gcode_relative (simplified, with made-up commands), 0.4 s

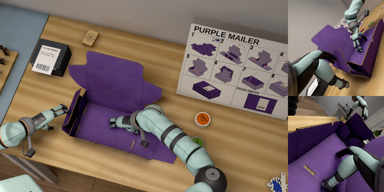R 494 -62 13, 1 2 -100, 4 100 3, 81, tips 14 -7 102, 18 89 104, 4 90 105. L 442 154 110, 32 -22 -92, -78 49 -39, 69, tips 13 1 104, 18 -82 104, 3 -80 105. Base. Camera 92 -256 1346, 38 11 -92, 25 -97 -1

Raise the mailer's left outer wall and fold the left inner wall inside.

T2 G91 G1 X-7.6 Y-25.3 Z-4.5 A0.9 B1.0 C16.4 S68.4
T2 M100 (index) 0.6 2.1 1.7
